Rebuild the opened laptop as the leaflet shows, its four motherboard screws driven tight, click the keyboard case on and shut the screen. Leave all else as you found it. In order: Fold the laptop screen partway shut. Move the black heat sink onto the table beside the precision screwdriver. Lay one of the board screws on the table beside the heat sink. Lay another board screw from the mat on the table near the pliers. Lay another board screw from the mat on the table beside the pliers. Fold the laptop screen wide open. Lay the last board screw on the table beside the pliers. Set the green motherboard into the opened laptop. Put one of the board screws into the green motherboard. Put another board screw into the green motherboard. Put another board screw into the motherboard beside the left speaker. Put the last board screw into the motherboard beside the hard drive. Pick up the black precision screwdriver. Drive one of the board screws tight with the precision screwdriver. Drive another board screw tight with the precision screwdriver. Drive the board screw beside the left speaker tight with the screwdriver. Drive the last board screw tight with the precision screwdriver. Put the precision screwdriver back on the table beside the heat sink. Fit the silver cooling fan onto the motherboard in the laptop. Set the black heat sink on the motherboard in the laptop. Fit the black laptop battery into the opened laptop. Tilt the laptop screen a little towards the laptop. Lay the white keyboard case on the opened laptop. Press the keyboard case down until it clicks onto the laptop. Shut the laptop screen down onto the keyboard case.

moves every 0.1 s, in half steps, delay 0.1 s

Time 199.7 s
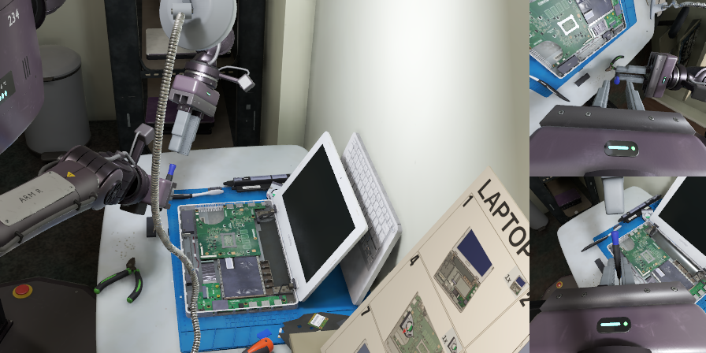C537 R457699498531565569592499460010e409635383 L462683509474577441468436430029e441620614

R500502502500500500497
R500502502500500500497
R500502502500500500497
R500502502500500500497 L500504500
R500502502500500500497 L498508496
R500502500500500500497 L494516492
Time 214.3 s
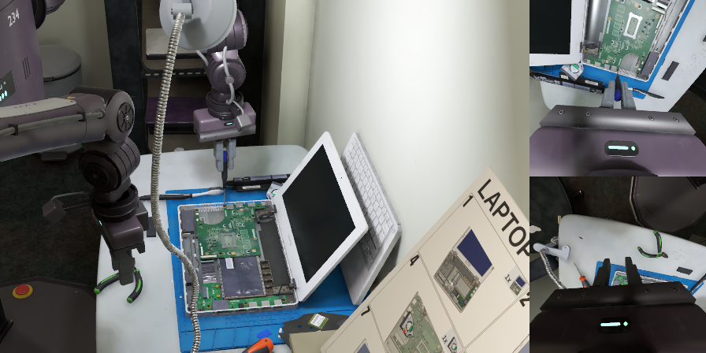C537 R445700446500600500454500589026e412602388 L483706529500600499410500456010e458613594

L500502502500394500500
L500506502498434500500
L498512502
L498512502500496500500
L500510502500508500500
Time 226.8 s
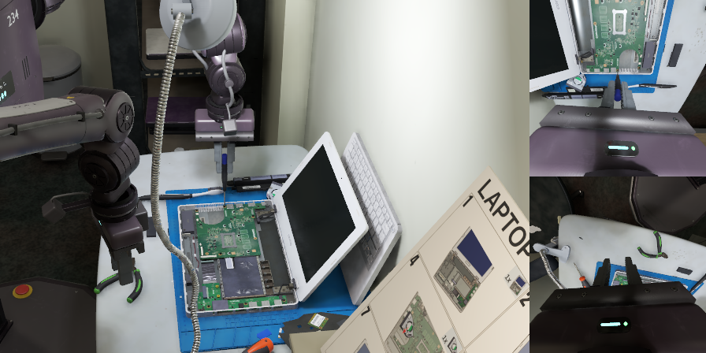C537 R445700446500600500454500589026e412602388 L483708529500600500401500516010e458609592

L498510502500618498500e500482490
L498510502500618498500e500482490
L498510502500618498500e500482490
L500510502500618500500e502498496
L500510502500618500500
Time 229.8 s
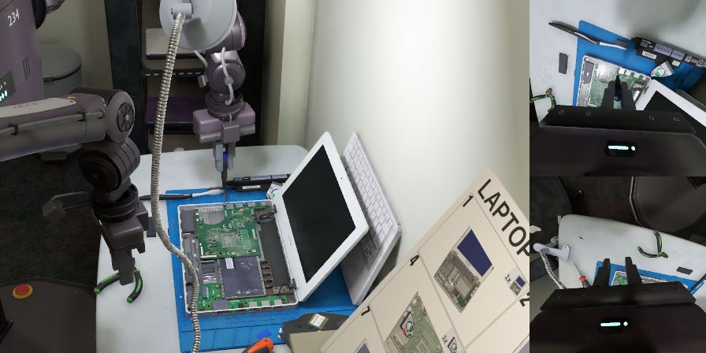C537 R445700446500600500454500589026e412602388 L482706529500600500588500547010e458608593

L498502500500384500500
L498502500500384500500
L500502502500384500500
L500502502500386500500e502498496
L500502502500386500500e502486492
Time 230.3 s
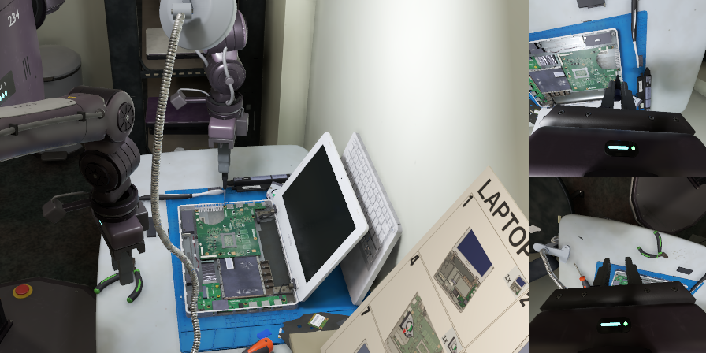C537 R445700446500600500454500589026e412602388 L482706529500600500497500600010e458613594

L500500500498384500500
L500502500498384500500e500506502
L498502504500386500500e500490496
L500502502500384500500
L500502500500384500500e502504500
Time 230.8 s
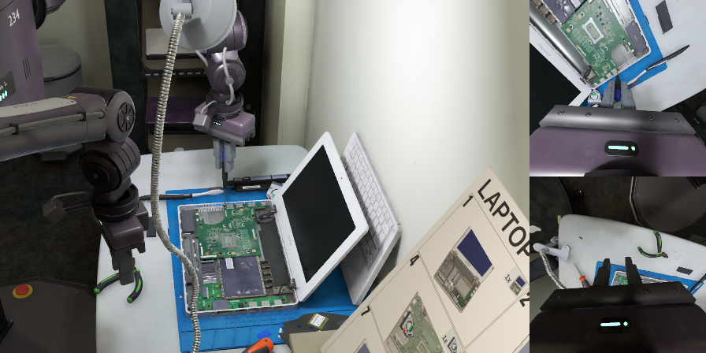C537 R445700446500600500454500589026e412602388 L483706529501600500409501542010e458612594

L500502502498384500500e500490496
L500502502498386500500
L498502502498386502500e500504500
L498502504500384502500e502498496
L500502504500392500500e500490498
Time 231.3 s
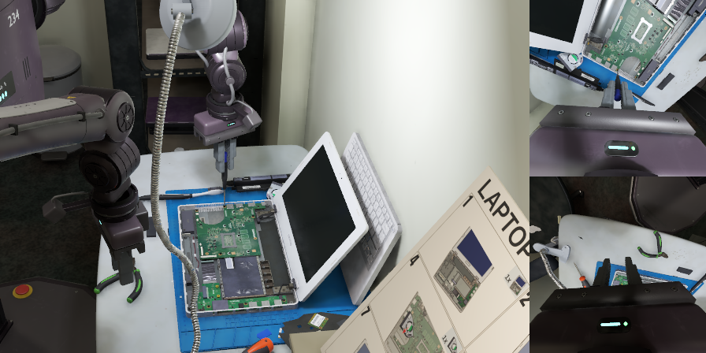C537 R445699446500600500454500589026e412602388 L483706529500600500429500429010e458612594

L500508502500434500500
L498512500500478500500
L498512500
L500510502498508500500
L500510502498550500500
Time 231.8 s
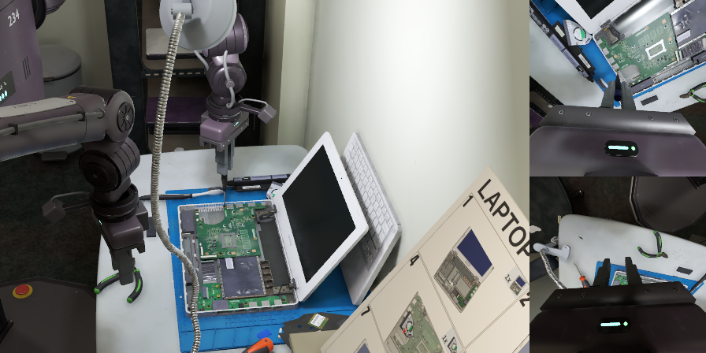C537 R445699446500600500454500589026e412602388 L483708529500600500453500412010e458613593

L498510502500594500500e502484490
L498510500500612498500e502480488
L498510502500616498500e500490496
L498510502500618500500
L500510502500618500500
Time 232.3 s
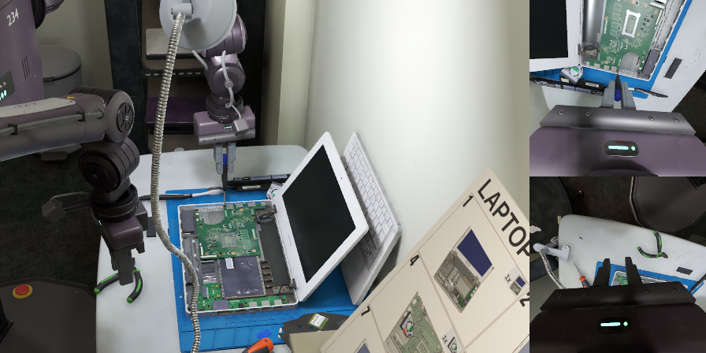C537 R445700446500600500454500589026e412602388 L483708529501600500400501494010e458609592

L498510502500618500500
L498510502500618500500e500480490
L498510502500618500500e500478488
L498510502500618500500e500490496
L498510502500618500500
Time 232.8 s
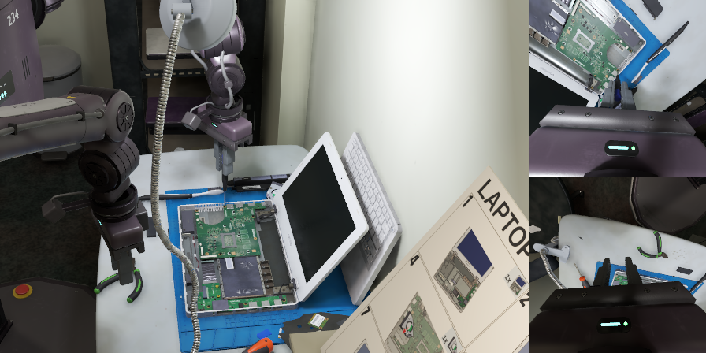C537 R445700446500600500454500589026e412602388 L483708529500600500441500581010e458605590

L498510504498618500500
L498510504498618500500e500510502
L500510502500618500500
L500510502500618500500e502502496
L500510502500618500500e500502504
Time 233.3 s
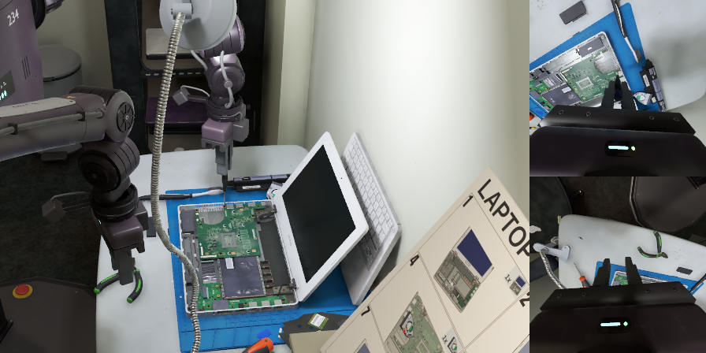C537 R445699446500600500454500589026e412602388 L482708529500600500547500589010e458605590

L500510504500616500500
L500510504498616500500
L500510502500618500500e500502504
L500510502500618498500e502510502
L500510502500618500500
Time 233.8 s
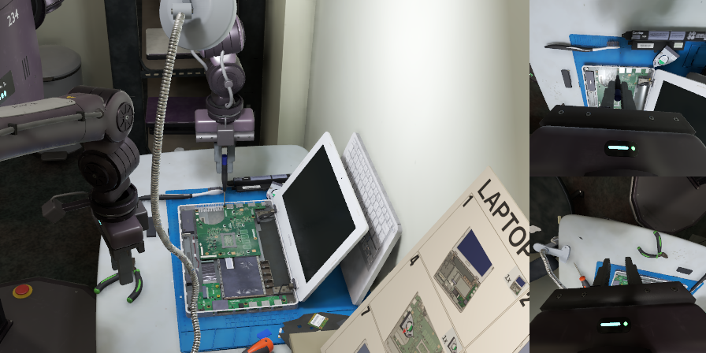C537 R445699446500600500454500589026e412602388 L483708529500600500600500498010e458605590

L500510502500610500500
L500508502500568500500
L500508502498524500500
hold
hold
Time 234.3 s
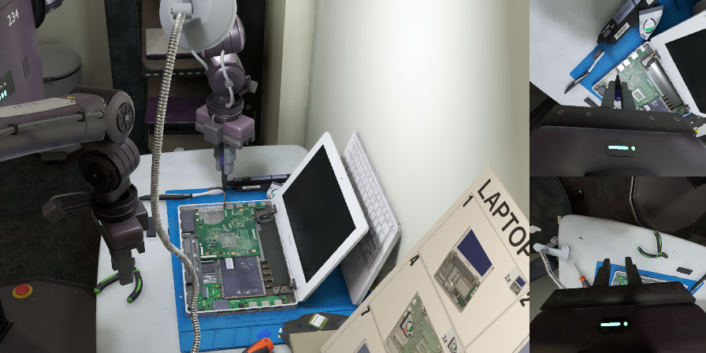C537 R445700446500600500454500589026e412602388 L483708529500600500580500439010e458604590

L498502502
L498498502
L500494502
L500494502500494500500
L498498502500452500500
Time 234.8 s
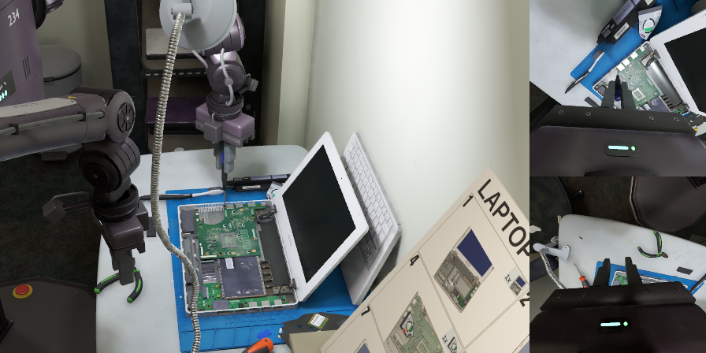C537 R445700446500600500454500589026e412602388 L483707529500600499580499440010e458603591

L498500502500408500500
L498502502500388500500e502514502
L498502502500386500500
L498502500500386500500
L500502500498384500500e500510506
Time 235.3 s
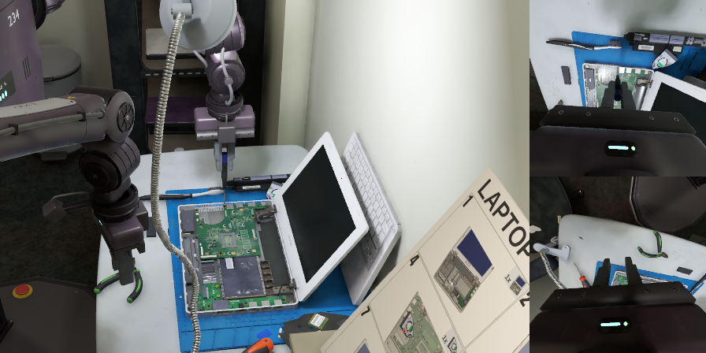C537 R445700446500600500454500589026e412602388 L482706529500600500597500526010e458607592

L500502502498384500500
L498500502500384500500
L498502502500384500500
L500502500500384500500e502510502
L500502502500386500500
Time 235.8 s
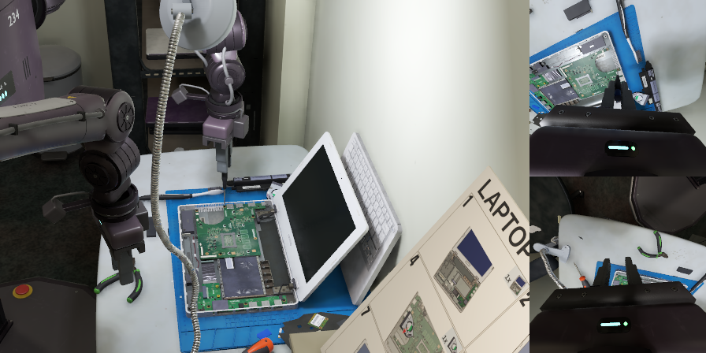C537 R445699446500600500454500589026e412602388 L482706529500600500508500600010e458612594

L500502500500386500500e502492494
L500502502498384500500
L500502502498392500500e500502500
L498508502500434500500
L498512502500478500500
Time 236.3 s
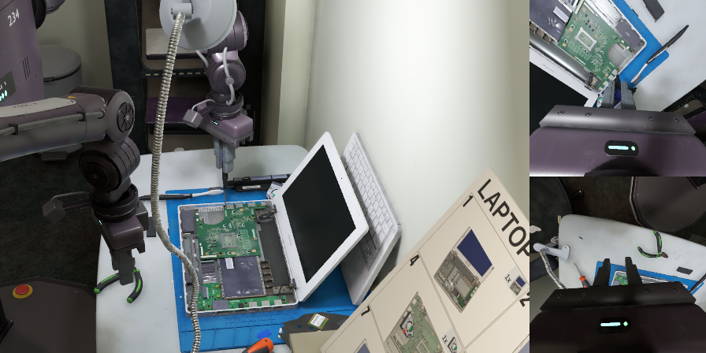C537 R445699446500600500454500589026e412602388 L483706529501600500426501567010e458613594

L498512502
L500510502500508500500
L500510502500550500500
L498510502500594500500
L498510502500614498500e500484494
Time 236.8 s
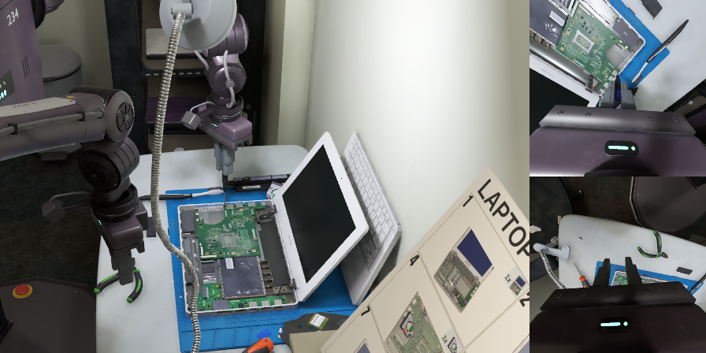C537 R445699446500600500454500589026e412602388 L483708529500600500442500581010e458613593

L498510502500618498500e500480492
L500510502500618500500e500486496
L500510502500618500500e500492498
L500510502500616500500e500490496
L500510504500618500500e500486494
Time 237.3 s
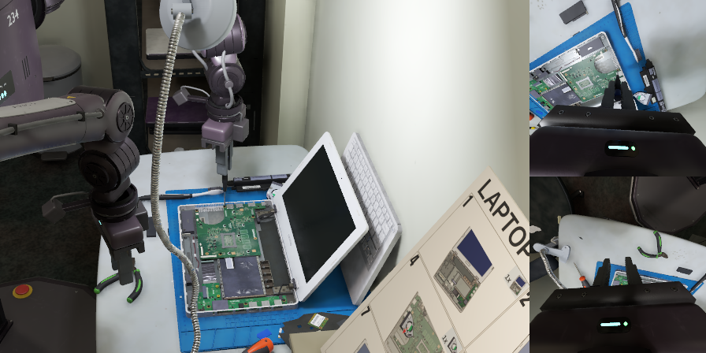C537 R445700446500600500454500589026e412602388 L482708529500600500546500589010e458609592

L498510504500618500500e500484492
L498510504500618500500e500482492
L500510502500618500500
L500510502500618500500
L500510502500618500500e500502502
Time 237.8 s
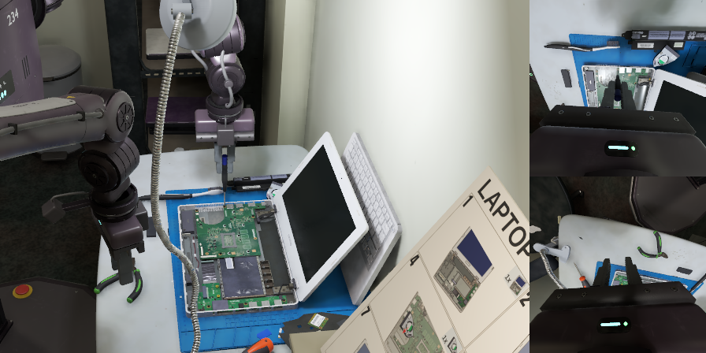C537 R445700446500600500454500589026e412602388 L483708529500600500599500487010e458604590

L498510504500610500500e500508504
L498510504500568500500e500502502
L498510504500524500500
hold
hold
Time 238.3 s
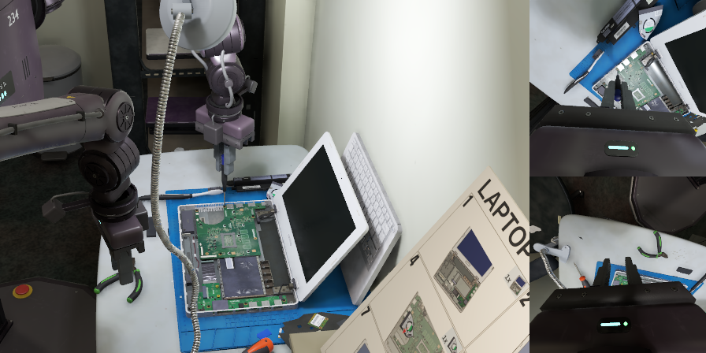C537 R445699446500600500454500589026e412602388 L483708529501600499580499440010e458605591

L498502502
L498496502
L500494502500502500500
L500494502500494500500
L498498502500452500500
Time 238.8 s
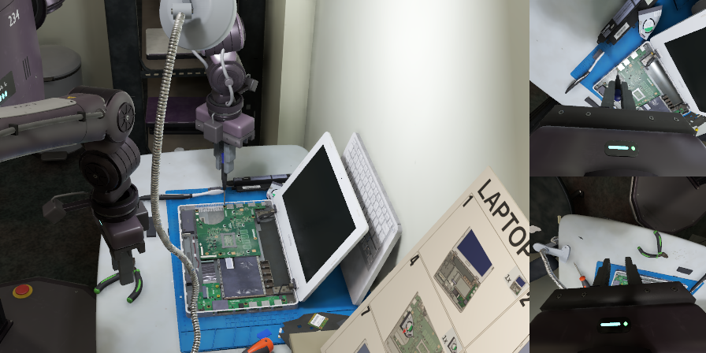C537 R445700446500600500454500589026e412602388 L483706529500600500581500441010e458605591

L498500502500408500500
L498502502500388500500
L498502502498384500500e500512504
L500502502498386500500
L500502500500386500500
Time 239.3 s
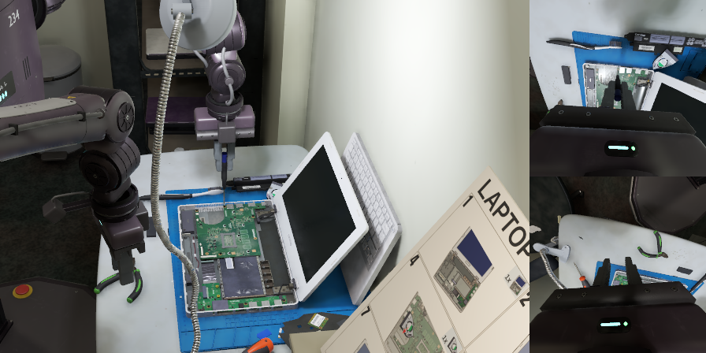C537 R445700446500600500454500589026e412602388 L482706529500600500596500527010e458608593

L498502502500384500500
L498502500500384500500e502510500
L498502502500384500500
L500502500500384500500e502496496
L500502502500386500500e500488498
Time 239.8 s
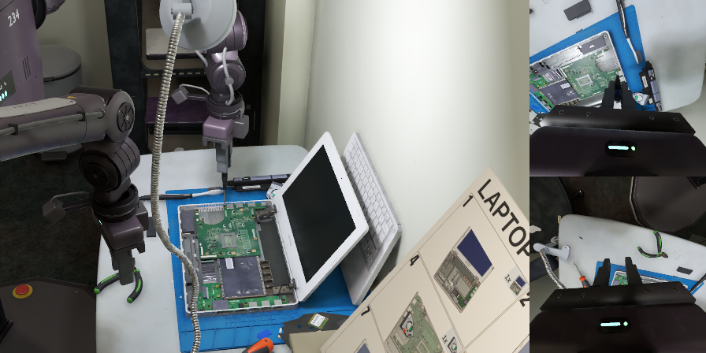C537 R445700446500600500454500589026e412602388 L482706529500600500519500598010e458613594

L500500502500386500500
L500502502498384500500e500502500
R500500502 L500504502498392500500e500490496
L498508502500434500500
L498512500500478500500
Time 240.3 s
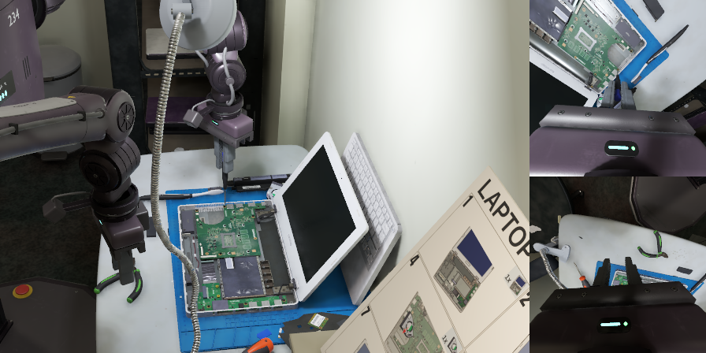C537 R445700446500600500454500589026e412602388 L483707529500600499426501567010e458612594

L500512502
L500510502500508500500
L498510502500550500500
L498510504500594498500
L498510504500614498500
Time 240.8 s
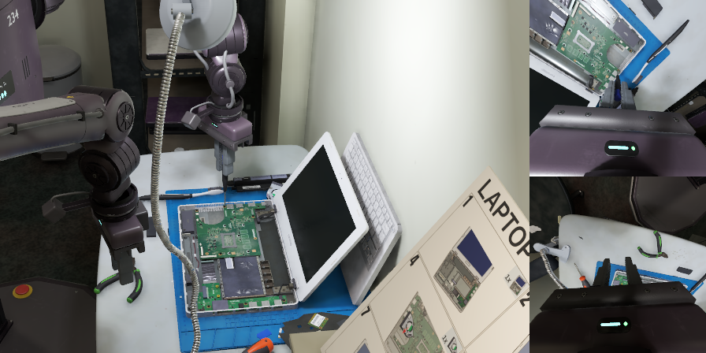C537 R445699446500600500454500589026e412602388 L483708529501600499451501587010e458611593

L498510504502618500500
L498510504502618500500
L498510504500618500500
L498510504500618500500e500478490
L498510504502616500500
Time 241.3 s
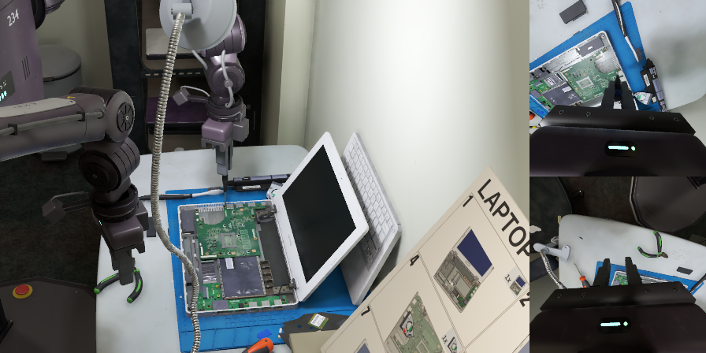C537 R445699446500600500454500589026e412602388 L483708529501600499546500589010e458609593

L498510504502616500500
L498510504502618500500
L498510504502618500500e502498496
L498510504502618500500
L498510504500618502500
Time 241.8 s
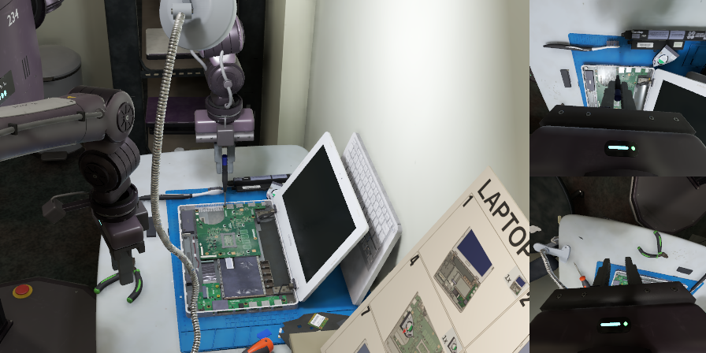C537 R445699446500600500454500589026e412602388 L483708529501600500600499498010e458605591

L498510504500610502500
L498510504502570500500
hold
hold
hold
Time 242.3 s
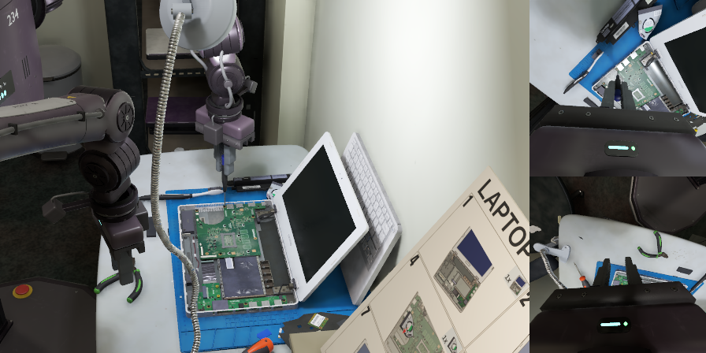C537 R445699446500600500454500589026e412602388 L483708529501600500580499439010e458603590

hold
hold
hold
L498502504
L498498504
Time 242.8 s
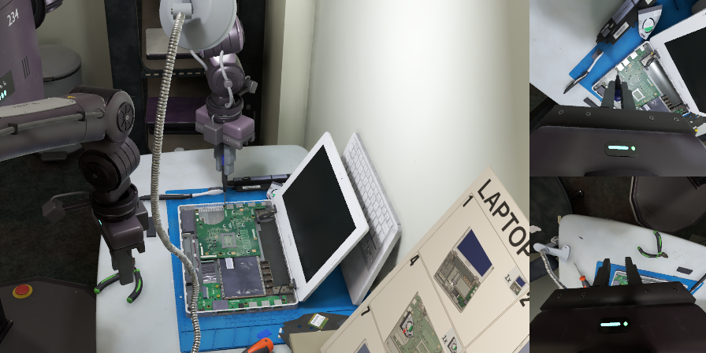C537 R445699446500600500454500589026e412602388 L483708529501600500580499439010e458603590

L498494502
L498494502500494500500
L500496502498452500500
L500500502498408500500
L498502502500388500500
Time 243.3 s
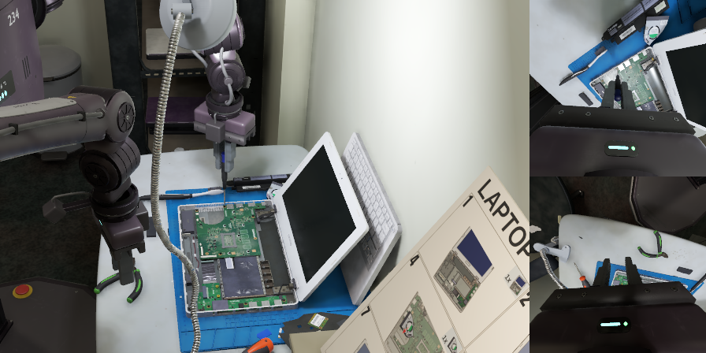C537 R445699446500600500454500589026e412602388 L483706529501600500592499462010e457603591

L498502500500384500500
L498502500498384500500
L498502502498386500500
L498502502498386500500e500510502
L500502502500384500500
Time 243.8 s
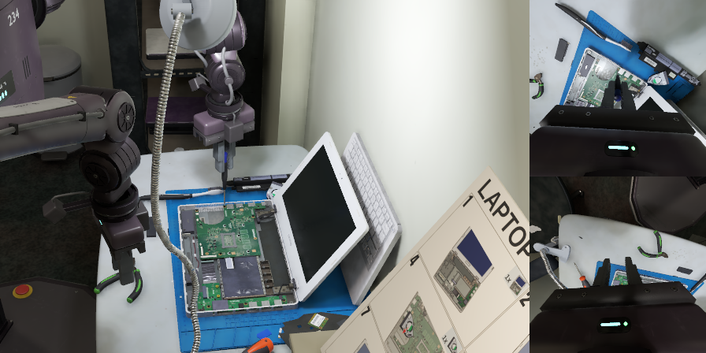C537 R445699446500600500454500589026e412602388 L482706529500600500576500565010e458610593

L500502500500384500500
L500502500500386500500
L500502502500386500500e502504498
L498502502498384500500e500488494
L498500500498384500500
